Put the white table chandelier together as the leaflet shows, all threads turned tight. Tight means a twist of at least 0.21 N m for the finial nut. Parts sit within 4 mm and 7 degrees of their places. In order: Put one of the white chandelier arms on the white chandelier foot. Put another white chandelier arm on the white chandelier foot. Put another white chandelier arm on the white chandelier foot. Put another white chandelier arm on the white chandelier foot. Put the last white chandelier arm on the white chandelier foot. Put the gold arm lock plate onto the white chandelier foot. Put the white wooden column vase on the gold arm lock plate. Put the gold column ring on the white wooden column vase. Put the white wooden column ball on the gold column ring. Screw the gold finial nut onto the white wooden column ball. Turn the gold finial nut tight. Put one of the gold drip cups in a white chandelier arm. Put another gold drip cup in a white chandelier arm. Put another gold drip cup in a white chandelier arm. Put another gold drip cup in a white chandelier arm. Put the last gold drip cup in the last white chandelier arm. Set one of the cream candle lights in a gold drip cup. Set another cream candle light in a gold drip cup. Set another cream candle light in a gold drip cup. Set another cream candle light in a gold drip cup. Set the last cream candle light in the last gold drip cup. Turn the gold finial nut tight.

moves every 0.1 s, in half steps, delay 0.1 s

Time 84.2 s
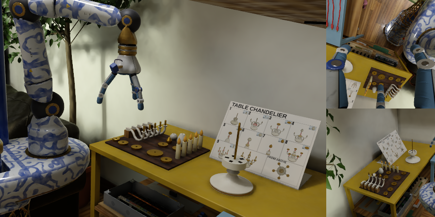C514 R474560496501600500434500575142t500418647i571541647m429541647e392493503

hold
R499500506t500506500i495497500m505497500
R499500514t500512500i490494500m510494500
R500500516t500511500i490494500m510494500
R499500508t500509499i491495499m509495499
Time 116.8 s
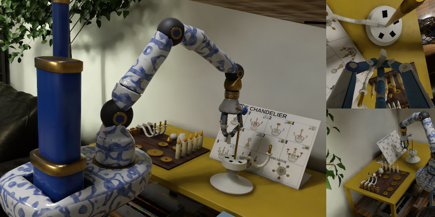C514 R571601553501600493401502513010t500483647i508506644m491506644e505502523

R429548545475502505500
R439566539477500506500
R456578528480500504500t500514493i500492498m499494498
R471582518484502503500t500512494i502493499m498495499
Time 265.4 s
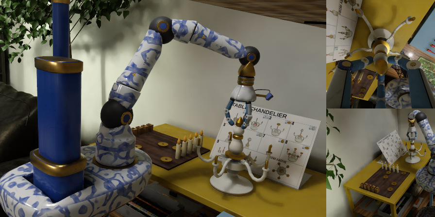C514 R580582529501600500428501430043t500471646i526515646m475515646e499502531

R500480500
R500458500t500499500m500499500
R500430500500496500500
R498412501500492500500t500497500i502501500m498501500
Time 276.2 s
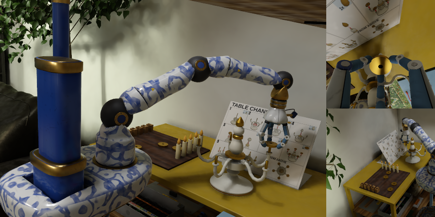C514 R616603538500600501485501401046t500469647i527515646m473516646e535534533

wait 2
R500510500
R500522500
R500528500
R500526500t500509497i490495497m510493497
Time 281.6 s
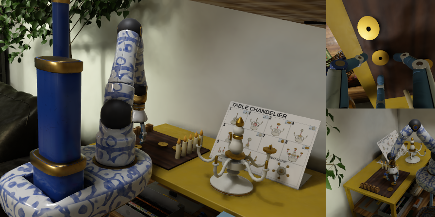C514 R478632603500600501599500510067t500458647i536521646m464521647e469505553

R502502499
R500508500
R500518500
R500532500500502500500
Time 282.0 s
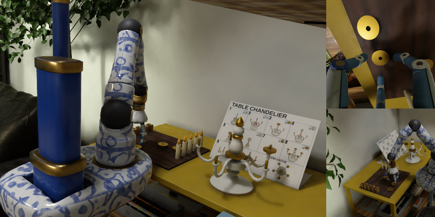C514 R478634603500600501599500510067t500458647i536521646m464521647e469506554

R500542497
R500536500
R500524500
R500512500
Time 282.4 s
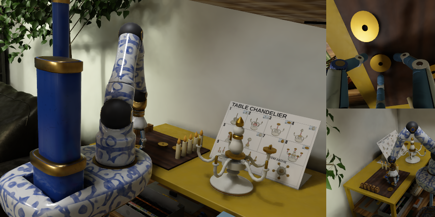C514 R478641603500600501600500509067t500458647i536521646m464521647e470510559

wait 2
Rt500503500i498499500m502499500
Rt500505500i496498500m504497500
Rt500505500
Rt500505500i496498500m504497500
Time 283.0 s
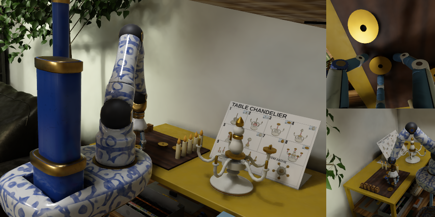C514 R478642603500600501600500509062t500462647i534520647m466520647e470510560

Rt500505500i496498500m504498500
Rt500505500i496497500m505498500
Rt500505500i496497500m504498500
Rt500505500i496498500m504498500
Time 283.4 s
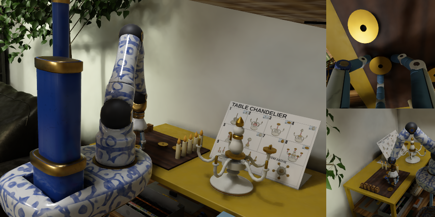C514 R478642603500600501600500509051t500468647i529517647m470517647e470510560

Rt500501500i499499500m504497500
Rt500503499i497498499m503498499
Rt500507497i491495497m509495497
Rt500512496i486492495m513492495
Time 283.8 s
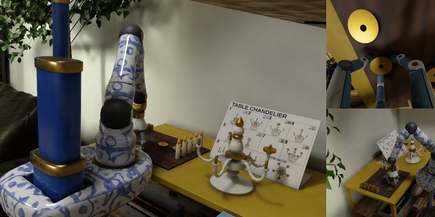C514 R478642603500600501600500509048t500470647i528516646m471516647e470510560

R502498499i485492495m514492495
R506488495i486492495
R514474489500504500500
R537458475500510500500
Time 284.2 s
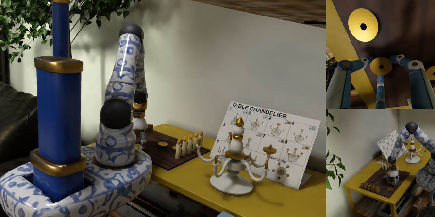C514 R480639602500600501600500508046t500471646i527516646m472516646e470508557

R556446462500516500500
R570440453500520500500
R576436451498522501500
R578436454497524500500
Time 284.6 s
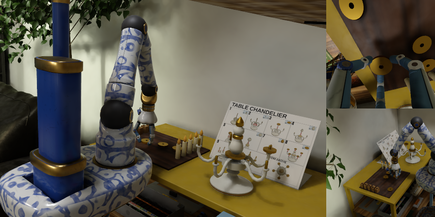C514 R496624592499600501600501492046t500471646i527516646m472516646e475500544

R581438454497526500500
R583438456499528498500
R584438457499530498500
R585438462499532498500
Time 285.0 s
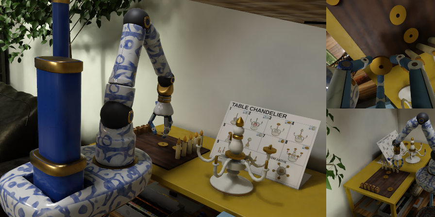C514 R515611582500600501596500471046t500471646i527516646m472516646e477496533

R586440463498534501500
R586440463498536501500
R586440460499536498500
R583442456499536498500
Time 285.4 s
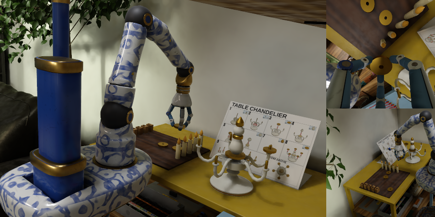C514 R533598574500600501584501446046t500471646i527516646m472516646e479494528

R578444449499538498500
R572446443499538498500
R565448437499538498500i487491495m515493495
R558450432500538500500
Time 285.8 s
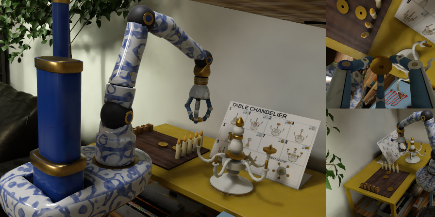C514 R547587563500600501568501427046t500471646i527516646m472516646e481494524

R551454427500538500500
R542458422497538500500
R535462417497538500500
R529464412500538500500
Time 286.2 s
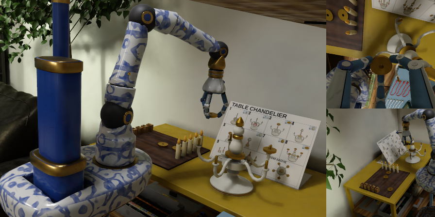C514 R557578546500600501544500410046t500471646i528515646m472517646e482493520

R525468407500538500500
R522472404499540498500
R524480403497540500500
R529490403498538501500
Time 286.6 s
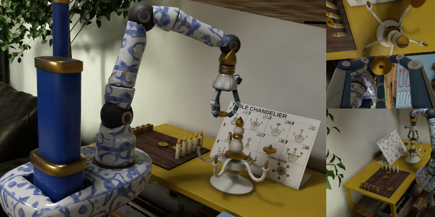C514 R563572525501600501516501401046t500471646i528515646m472517646e483493516

R538502407500538500500
R547522412500536500500
R555538419497534500500
R564556432497530500500
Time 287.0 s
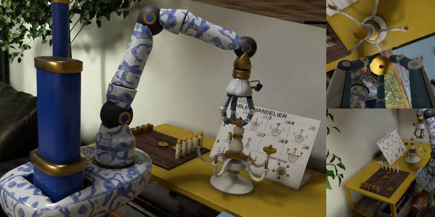C514 R573576506500600501488501401046t500471646i528515646m472517646e494497519

R568568447499524498500
R568578463499518498500
R565578475500514497500i486493495m513492495
R550564485500510497500
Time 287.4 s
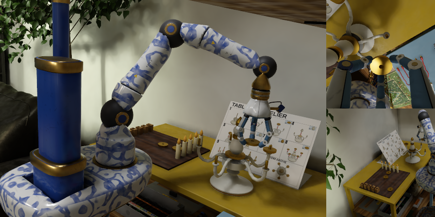C514 R587592497500600501473501404046t500471646i528515646m472516646e513507522

R532544492
R514522499499502498500
R506506501
hold
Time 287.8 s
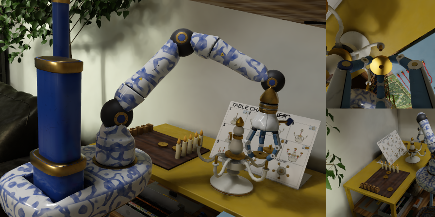C514 R592598495500600500471500404046t500471646i527516646m472516646e518511522

hold
R511500504
R522502508
R532506510497500500500
R534510511
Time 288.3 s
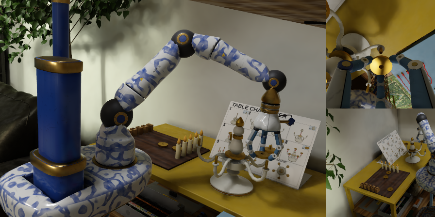C514 R595599497500600500471500404046t500471646i527516646m472516646e521514523

R524514507
R511516501
R503514500
R501512502
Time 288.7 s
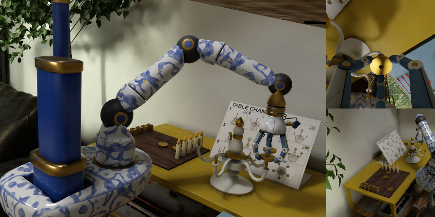C514 R599602498500600499471499404046t500471646i527516646m472516646e524517523

hold
hold
hold
R500510500
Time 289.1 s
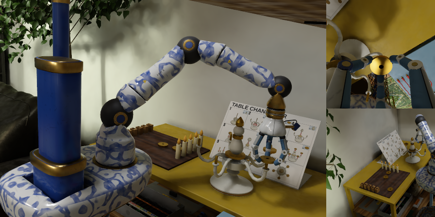C514 R599603498500600499471499404046t500471646i527516646m472516646e525517523

R500522500
R500528500
R499526498t500508497i489494496m511495496
R499516498t500503499i496498499m504498499
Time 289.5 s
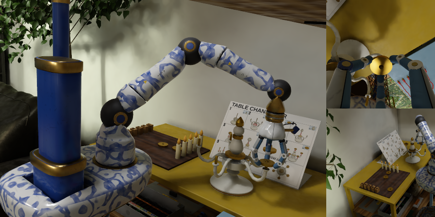C514 R599608498500600499471499404046t500471646i527516646m472516646e526519524

Rt500499500i501500500m499500500
Rt500499500i501501500m499500500
Rt500498500i501501500m499501500
Rt500498500i502501500m498501500
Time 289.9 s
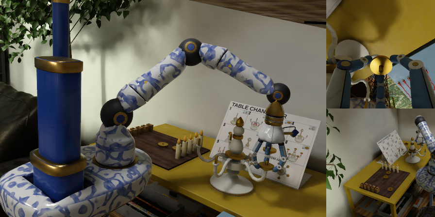C514 R599609498501600499471499404050t500469646i529517647m470517646e526519524

Rt500493500i505503500m495503500
Rt500492500i505503500m495503500
Rm497502500
hold
